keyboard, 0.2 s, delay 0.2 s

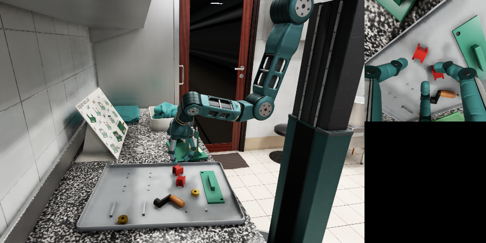R -11 428 786, -4 100 -5, 50 -3 -86, 49, tips 0 -45 153, 24 14 153, -23 13 153. Base. Camera 1358, 0 33 94, 100 -1 0

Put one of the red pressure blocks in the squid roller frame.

> d1 f1 i1 q1 l1 x1
